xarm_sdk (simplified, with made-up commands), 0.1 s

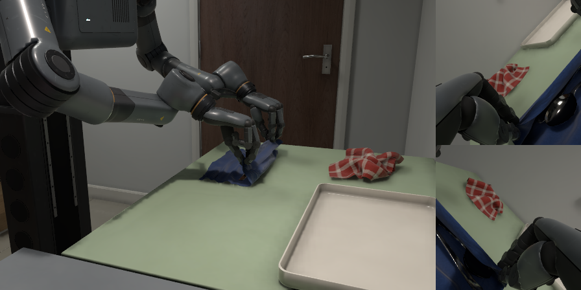R 459 29 59, 29 -1 -96, 94 21 28, 0, tips 16 38 124, 24 50 125, 6 50 124, -14 43 56. L 463 251 57, 28 -2 -96, -92 27 -28, 0, tips 16 -34 125, 24 -49 125, 6 -47 125, -14 -43 56. Base. Camera 730 -837 333, -35 90 -26, 93 37 0
right.set_servo_cartesian([458.6, 29.3, 59.1, 163.6, 4.0, 101.5])
right.set_gripper_position(0)
right.move_thumb(15.6, 37.6, 124.0)
right.move_index(23.8, 50.4, 124.9)
right.move_middle(5.6, 49.8, 124.1)
right.move_ring(-13.6, 42.9, 56.3)
left.set_servo_cartesian([463.4, 251.5, 57.4, -163.8, 3.5, -105.6])
left.set_gripper_position(0)
left.move_thumb(16.1, -33.8, 124.7)
left.move_index(23.7, -49.2, 124.5)
left.move_middle(5.6, -47.0, 124.7)
left.move_ring(-13.5, -42.6, 56.1)
base.move(0.0, 0.0, 0.0)

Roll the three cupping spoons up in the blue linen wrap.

right.set_servo_cartesian([430.7, 28.7, 37.2, 160.4, 4.9, 101.2])
right.move_thumb(22.2, 76.9, 103.2)
right.move_index(21.8, 28.4, 113.9)
right.move_middle(5.6, 33.2, 113.2)
right.move_ring(-13.4, 42.5, 56.3)
left.set_servo_cartesian([437.5, 253.9, 36.5, -160.8, 4.5, -105.4])
left.set_gripper_position(4)
left.move_thumb(22.3, -76.3, 102.8)
left.move_index(21.7, -27.6, 113.6)
left.move_middle(5.6, -29.0, 112.8)
left.move_ring(-13.4, -42.2, 56.4)
base.move(-0.1, 0.0, 0.0)
